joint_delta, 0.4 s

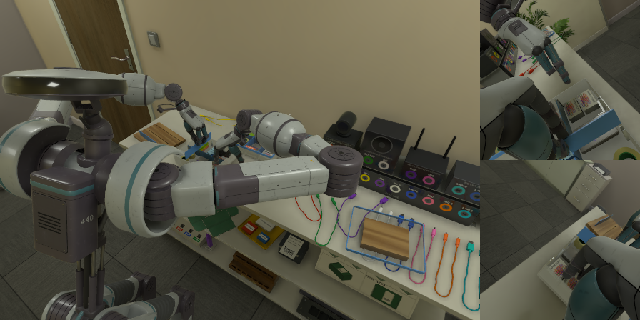R joints 112 64 -95 121 103 -56 -41, 560 -178 92, 1 -8 -100, -1 100 -8, 71, tips 21 -5 153, 21 120 155, 9 54 93. L joints 120 41 -105 101 123 -51 -59, 651 22 101, -1 -4 -100, 24 97 -5, 0, tips 21 -50 153, 29 -68 154, 5 -68 154. Torso joints 430. Base. Camera -327 -601 943, 70 29 -65, 35 -94 -5

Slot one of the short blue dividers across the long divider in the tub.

R488494495495484505502499t500500500i500500500m500500500 L492501507494507494482501t502481493i500512496m501507496 B500500500
